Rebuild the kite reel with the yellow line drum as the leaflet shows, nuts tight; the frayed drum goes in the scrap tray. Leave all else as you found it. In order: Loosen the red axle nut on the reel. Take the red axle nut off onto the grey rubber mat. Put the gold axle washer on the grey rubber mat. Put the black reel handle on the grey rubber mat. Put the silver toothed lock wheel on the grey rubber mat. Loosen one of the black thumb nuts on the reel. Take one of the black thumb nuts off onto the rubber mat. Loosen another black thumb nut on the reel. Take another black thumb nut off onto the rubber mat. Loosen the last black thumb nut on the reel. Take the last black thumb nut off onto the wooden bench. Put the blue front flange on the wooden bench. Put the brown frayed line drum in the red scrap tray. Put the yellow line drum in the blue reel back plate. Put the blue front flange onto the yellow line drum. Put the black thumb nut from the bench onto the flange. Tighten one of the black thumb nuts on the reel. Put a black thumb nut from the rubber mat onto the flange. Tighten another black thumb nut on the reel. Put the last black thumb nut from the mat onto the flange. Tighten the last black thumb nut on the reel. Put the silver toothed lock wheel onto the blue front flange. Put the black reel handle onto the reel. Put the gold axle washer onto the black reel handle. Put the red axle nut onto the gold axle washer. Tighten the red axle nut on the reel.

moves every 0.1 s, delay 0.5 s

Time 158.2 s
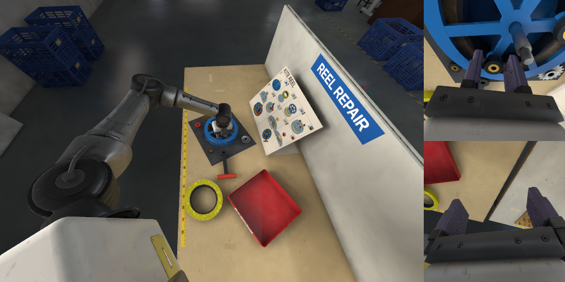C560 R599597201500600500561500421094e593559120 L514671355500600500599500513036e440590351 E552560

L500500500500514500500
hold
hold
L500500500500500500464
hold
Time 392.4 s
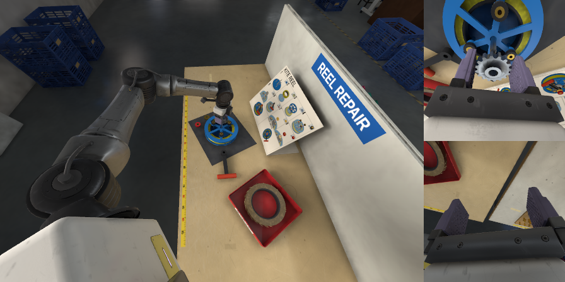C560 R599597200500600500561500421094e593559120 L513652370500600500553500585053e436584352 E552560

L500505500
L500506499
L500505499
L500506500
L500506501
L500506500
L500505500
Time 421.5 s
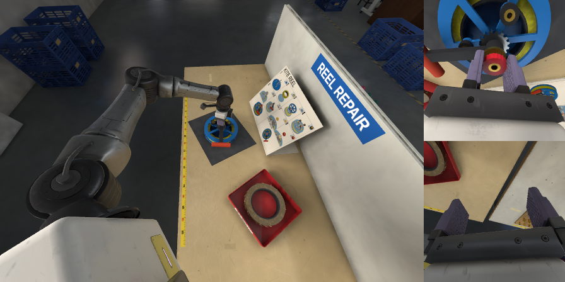C560 R599597201500600500561500421094e593559120 L514657369500600500553500585032e439584352 E552560

L499501501500561500500e502496501
L499501501500561500500
L499501501500557500500
L500501501500537500500
hold
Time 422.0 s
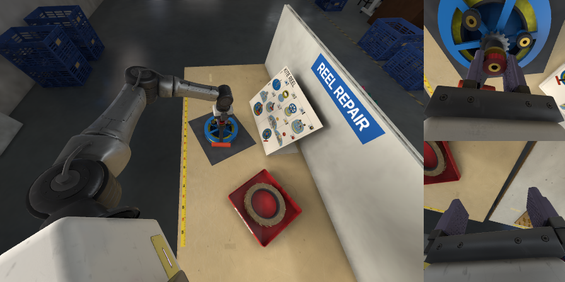C560 R599597201500600500561500421094e593559120 L514657369500600500600500492032e439583353 E552560

hold
hold
L500500500500500500500
hold
hold
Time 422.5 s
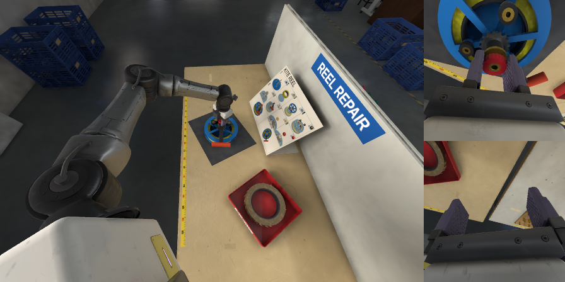C560 R599597201500600500561500421094e593559120 L514657369500600500559500419032e439582353 E552560

hold
L500500500500500500512
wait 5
L500500500500490500500
L500500500500468500500
L500501501500449500500
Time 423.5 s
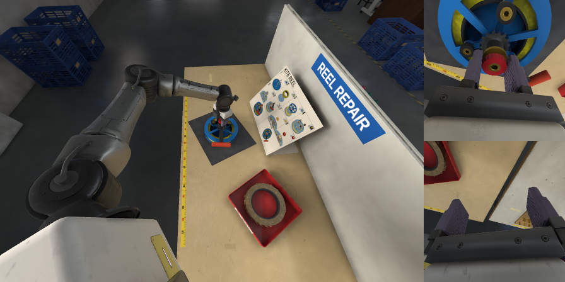C560 R599597201500600500561500421094e593559120 L514657369500600500557500418041e439582353 E552560

L500501500500440500500
L500500500500439500500e500500500
L500500500500439500500
L500500501500439500500
L500500500500439500500
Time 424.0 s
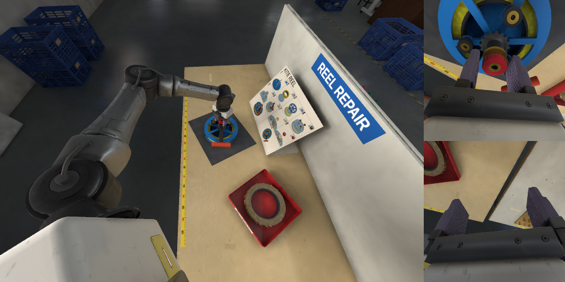C560 R599597201500600500561500421094e593559120 L514657369500600500585500447044e439583353 E552560

L499500500500439500500e499500500
L500500500500439500500
L500500500500439500500
L500500499500438500500
L500500499500438500500e500500500
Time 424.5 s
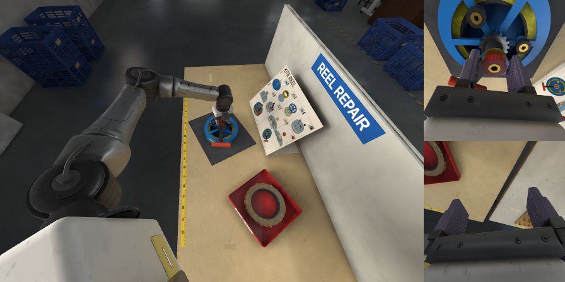C560 R599597201500600500561500421094e593559120 L514657369500600500591500542044e439584352 E552560

L500500500500439500500
L501500501500439500500
L500500500500439500500
L500500500500439500500e500500500
L500500500500439499500
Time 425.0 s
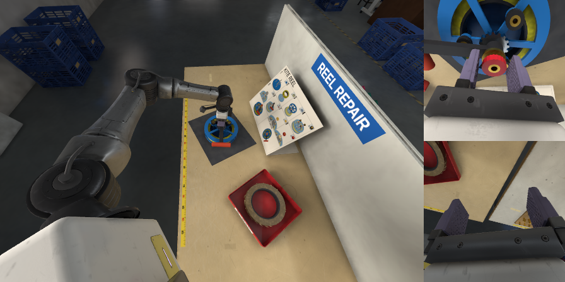C560 R599597200500600500561500421094e593559120 L514657369500600500492500600044e438585352 E552560

L500500500500439499500
L500500500500439500500
L500500500500439500500e501500500
L500500500500439499500
L500500500500439499500
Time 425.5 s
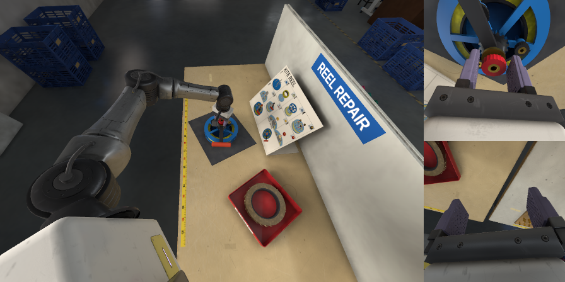C560 R599597201500600500561500421094e593559120 L514657369500600500412500548044e438586352 E552560

L499501500499438500500
L500500500499448500500
L500500500500471500500
hold
L500500500500499500500
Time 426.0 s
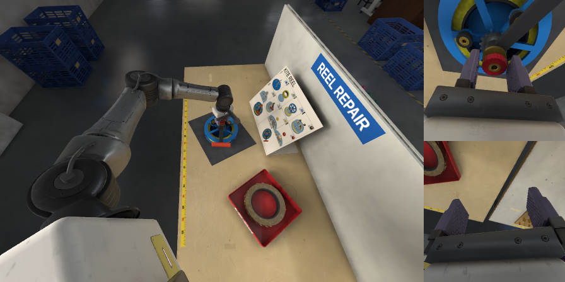C560 R599597201500600500561500421094e593559120 L514657369500600501418501443044e438587352 E552560

hold
L500500500500500500460
L500500500500500500460
L500500500500500500460
hold
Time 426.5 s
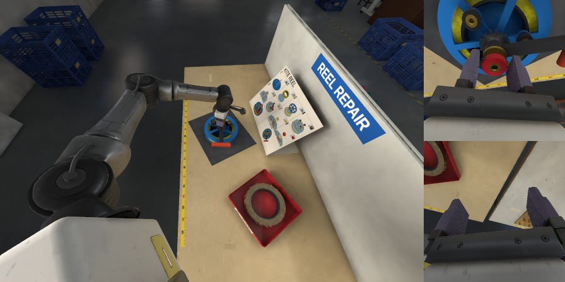C560 R599597201500600500561500421094e593559120 L514657369500600500464500407044e437589351 E552560

hold
L500500500500500500465
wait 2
L500500500500509500500
L500500500500532500500e501495501
L500500500500551500500
L500500500500559500500
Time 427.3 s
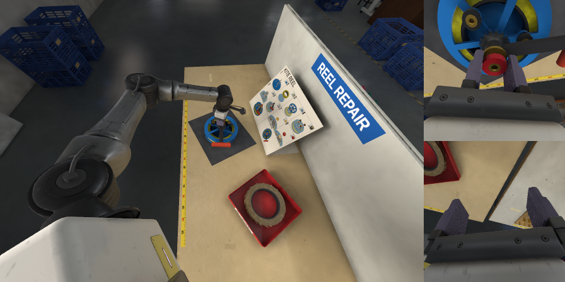C560 R599597201500600500561500421094e593559120 L514657369500600500464500407034e437589351 E552560

L500500499500560500500
L500500499500561500500e501496501
L500500499500561500500
L499500499501561500500
L499500499501560500500
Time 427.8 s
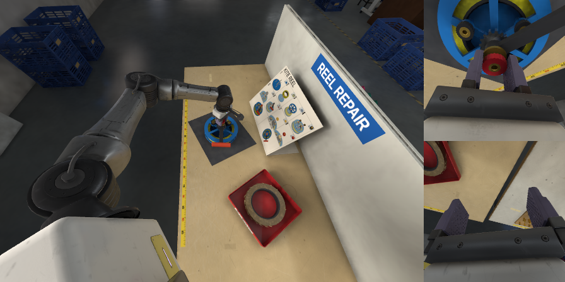C560 R599597201500600500561500421094e593559120 L514657369500600500423500436034e437588352 E552560

L499500499500560500500e501496501
L499500499500561501500
L499500499500561501500
L498500500500561500500
L498500500500560500500e501496501
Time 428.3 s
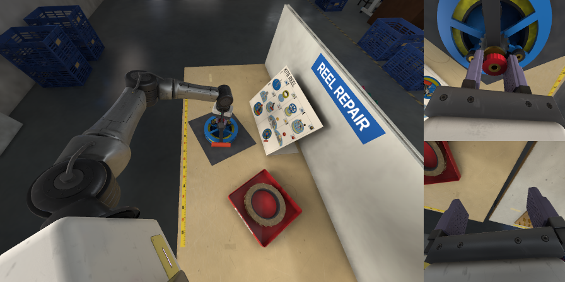C560 R599596201500600500561500421094e593559120 L514657369500600501408500539034e438586352 E552560

L498500500501560501500
L498500500501560501500
L498500501501561500500
L498500501501561500500e501496501
L498500501501560500500
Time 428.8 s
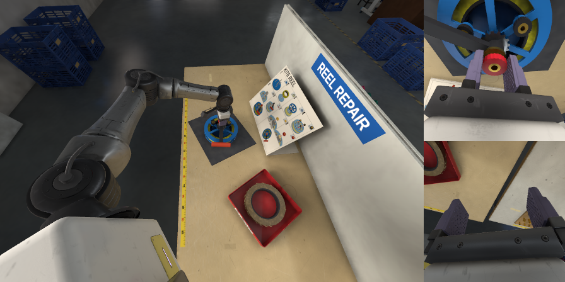C560 R600596200500600500561500421094e593559120 L514657369501600500503500600034e438585352 E552560

L499500501501560500500
L499500501501561500500
L499500501501561500500e501496501
L499500501500561500500
L499500501500560500500
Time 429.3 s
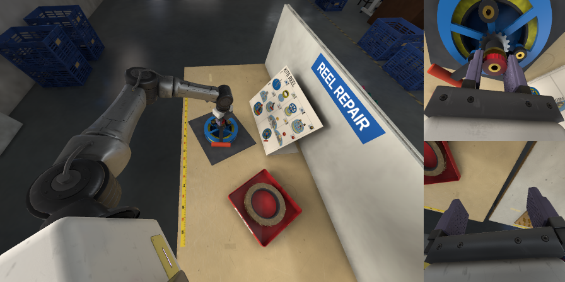C560 R599596201500600500561500421094e593559120 L514657369500600500590500544034e439584353 E552560

L500500501500551500500
L500500501500529500500
hold
hold
L500500501500500500510
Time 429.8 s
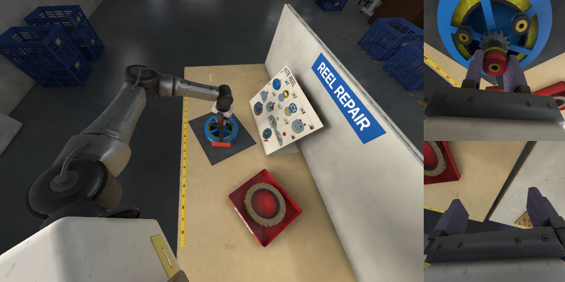C560 R599596200500600500561500421094e593559120 L514657369500600500586500449034e439582353 E552560

hold
hold
hold
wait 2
L500500499500498500500
L500500500500480500500
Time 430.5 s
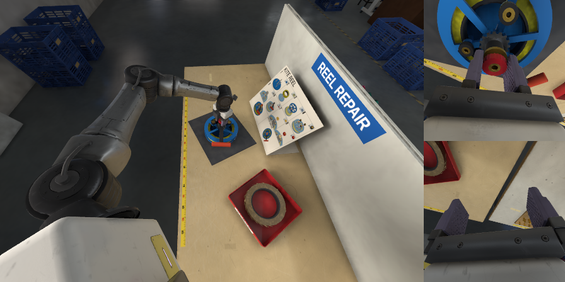C560 R599596201500600500561500421094e593559120 L514657369500600500562500422034e439583353 E552560

L500500500500457500500e500499500
L500500500500444500500
L501499500500441500500
L500500500500440500500
L500500500500439500500e500499500
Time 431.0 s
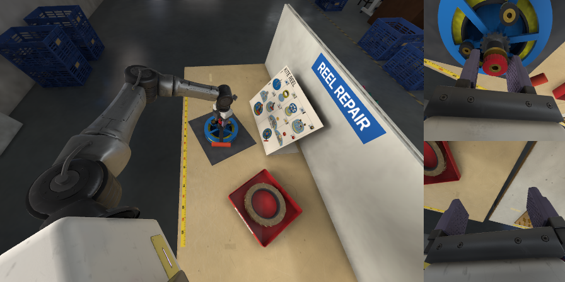C560 R599596201500600500561500421094e593559120 L514657369500600500565500424044e439583353 E552560

L499500500500439500500
L500500500500440500500
L500500500500440500500
L500500500500439500500
L501500500500439500500e500500500
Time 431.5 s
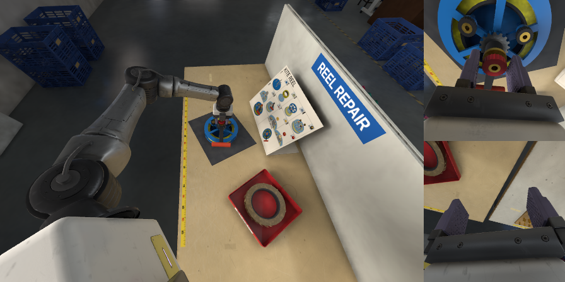C560 R599596201500600500561500421094e593559120 L514657369500600500599500515044e439583352 E552560

L500500500500439500500
L500500500500440500500
L500500500500440500500
L500500500500440500500e501500500
L500500500500439500500
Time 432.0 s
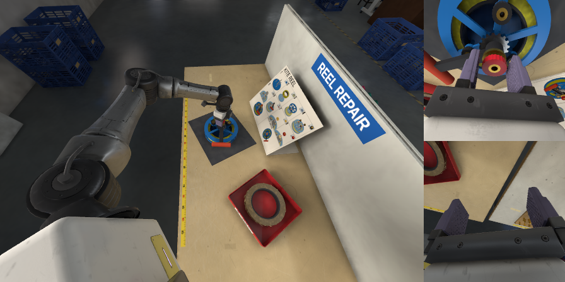C560 R599597201500600500561500421094e593559120 L514657369500600500532500595044e438585352 E552560

L500499500500439499500
L500501499500440500500
L500500500500440500500
L500500500500440500500e501501500
L500500500500439499500
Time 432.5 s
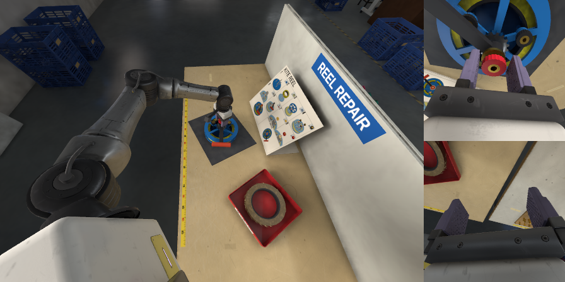C560 R599596201500600500561500421094e593559120 L514657369500600501431500572044e438585352 E552560

L500500500500439499500
L500500500500440500500e498502499
L500500500500442500500
L500500500500459500500
L500501500500482500500
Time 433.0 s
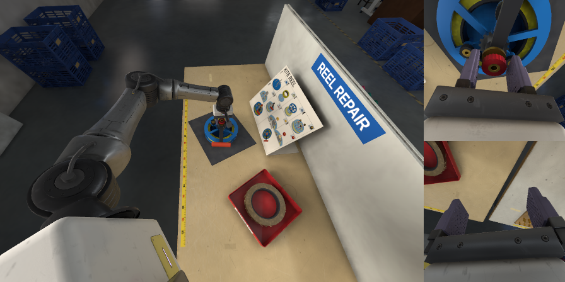C560 R599596201500600500561500421094e593559120 L514657369500600500402500483044e438587352 E552560

hold
hold
L500499500500500500460
L500499500500500500460
L500500500500500500460
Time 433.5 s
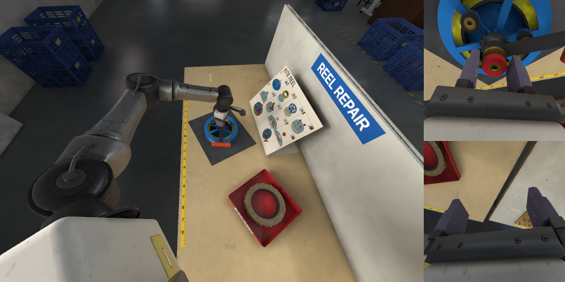C560 R599597201500600500561500421094e593559120 L514657369500600500463500407044e437589351 E552560

L500500500
hold
L500500500500500500464
L500500500500502500500
L500500500500520500500
L500500500500542500500e500496501
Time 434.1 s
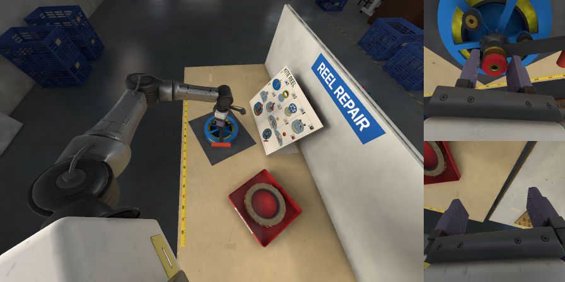C560 R599597201500600500561500421094e593559120 L514657369500600500464500407036e437589351 E552560

L500500500500556500500
L500500500500559500500
L500500500500560500500e501495501
L499500500500560500500
L499500500500560500500
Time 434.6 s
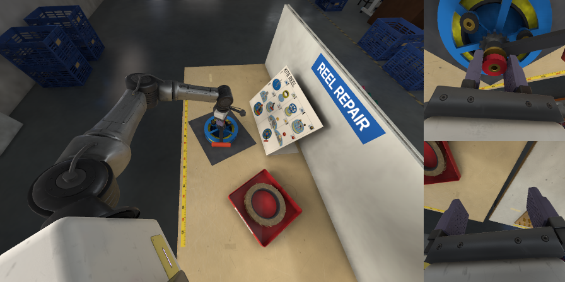C560 R599597201500600500561500421094e593559120 L514657369500600500447500415035e437589351 E552560

L499500500500560500500
L499500500500560500500
L499500500500560500500e501496501
L499500500500560500500
L499500500500560500500
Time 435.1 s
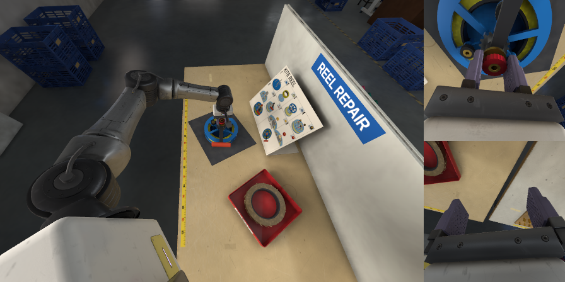C560 R600596201500600500561500421094e593559120 L514657369500600500401500516035e438586352 E552560

L499500500501560500500
L499500500501560500500e502496501
L499500500500560500500
L499500500501560500500
L499500500501560500500
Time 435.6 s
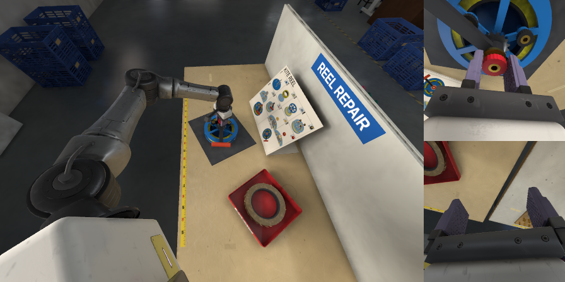C560 R599596201500600500561500421094e593559120 L514657369500600500458500591035e438585352 E552560

L499500500501560500500e501496501
L499500500501560500500
L499500501501560500500
L499500501501560500500
L499500501500560500500e499497500
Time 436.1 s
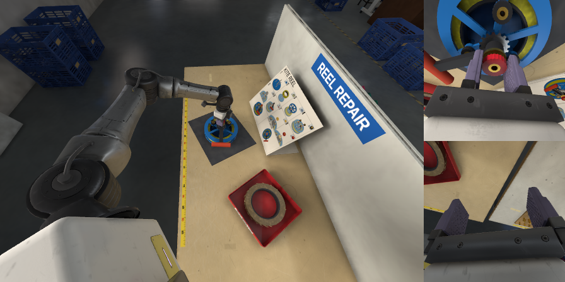C560 R599597201500600500561500421094e593559120 L514657369500600500560500580035e438584352 E552560

L500500500500560500500
L500500500500558500500
L500500500500541500500
L500500500500518500500
hold
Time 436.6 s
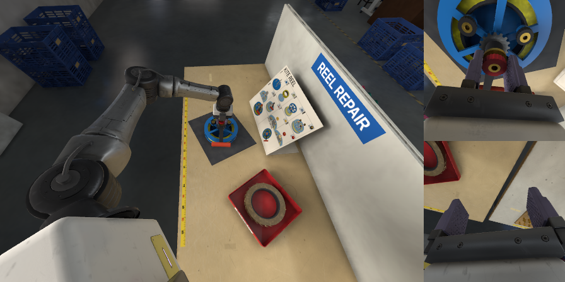C560 R599596201500600500561500421094e593559120 L514657369500600500599500484035e439583353 E552560

hold
L500500500500500500510
L500500500500500500509
hold
hold
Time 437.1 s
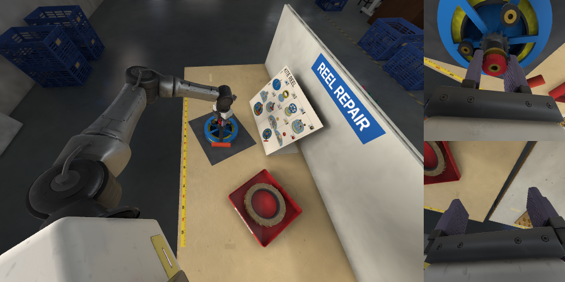C560 R599597201500600500561500421094e593559120 L514657369500600500566500425035e439583353 E552560

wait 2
L500500500500498499500
L500500500500480499500e501497501
L499500500500458500500
L500499500500444500500
L500500500500441500500
L500501500500440500500
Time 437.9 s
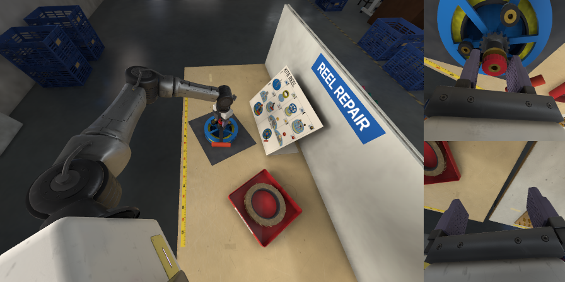C560 R599597201500600500561500421094e593559120 L514657369500600500566500425044e439583353 E552560

L500500500500440500500e501500500
L500500500500440500500
L500500500500440500500
L500501500499440500500
L500500500499440500500e501500500
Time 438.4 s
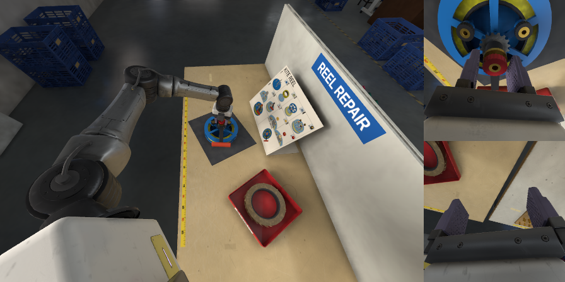C560 R599596201500600500561500421094e593559120 L514657369500600500600500497044e439584352 E552560

L500499500500440500500
L500499500500440500500
L500500500500440500500
L500501500500440500500
L500500500500441500500e500500500
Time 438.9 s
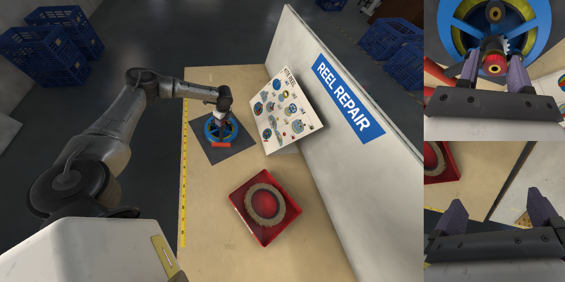C560 R599597200500600500561500421094e593559120 L514657369500600500549500587044e439585352 E552560

L500500500500441500500
L500500500500440500500
L500500500500440500500
L500500500500440500500e500501500
L500500500500440500500
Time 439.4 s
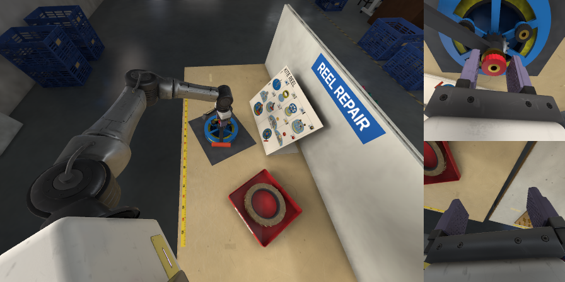C560 R599597201500600500561500421094e593559120 L514658369500600500446500584044e438586352 E552560

L500500500500440499500
L500500500500440500500
L500500500500440500500e501501500
L500500500500442500500
L500500500500460500500
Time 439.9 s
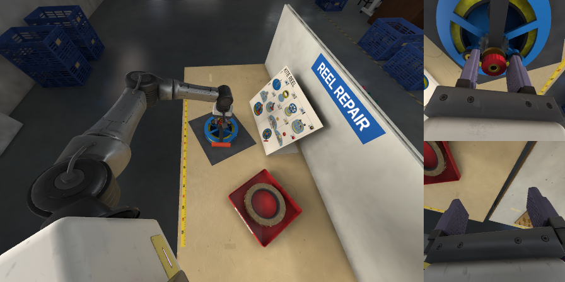C560 R599597200500600500561500421094e593559120 L514658369500600500400500503044e438587352 E552560

L500500500500482500500
L500500500
hold
L500500500500501500460
L500500500500501500460
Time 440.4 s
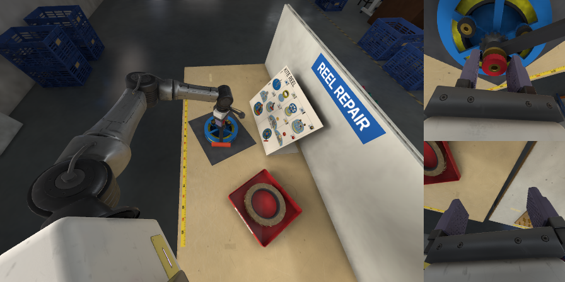C560 R599596201500600500561500421094e593559120 L514657369500600500450500413044e438588352 E552560

L500500500500500500460
hold
hold
L500500500500500500464
L500500500500502500500
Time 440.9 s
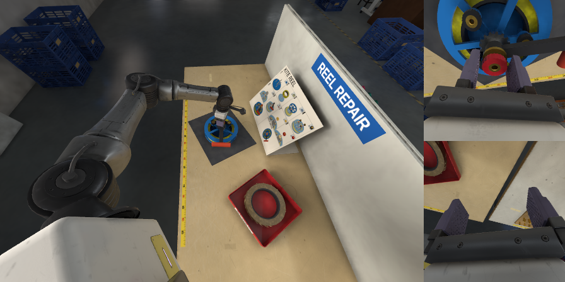C560 R599596201500600500561500421094e593559120 L514657369500600500464500407044e438588352 E552560

L500500500500519500500
L500500500500541500500
L500500500500555500500e501495501
L500500500500559500500
L500500500500559500500
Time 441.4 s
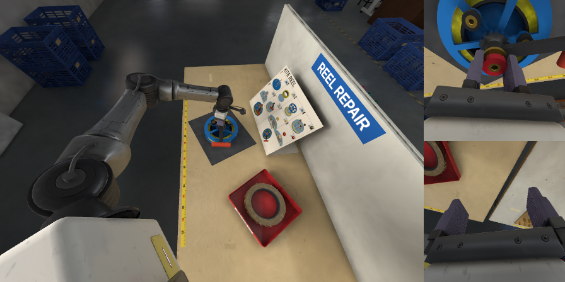C560 R599596201500600500561500421094e593559120 L514657369500600500464500407032e437588352 E552560

L500500500500559500500
L500500500500559500500e501496501
L500500500500559500500
L499500500500559500500
L499500500500559500500
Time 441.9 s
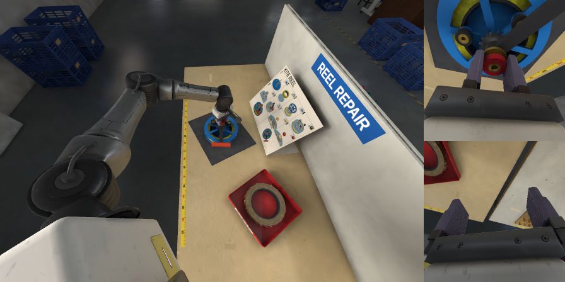C560 R599597201500600500561500421094e593559120 L514657369500600500408500462032e438587352 E552560

L499500500500558500500e501495501
L499500500500558500500
L499500500500559500500
L499500500500559500500
L499500500500559500500
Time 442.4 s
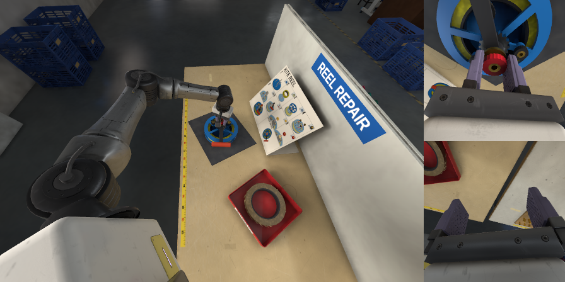C560 R599596201500600500561500421094e593559120 L514657369500600500416500554032e438586352 E552560

L499500500500559500500e501495501
L499500500500559500500
L499500501500559500500
L499500501500559500500
L499500501500559500500
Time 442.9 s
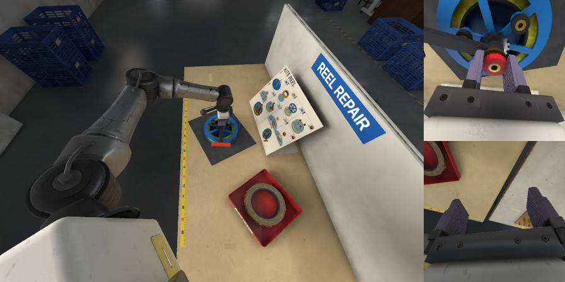C560 R599596201500600500561500421094e593559120 L514657369500600500505500600032e438585352 E552560

L499500501500558500500e502495501
L499500501500557500500
L500500501500540500500
L500500501500517500500
hold
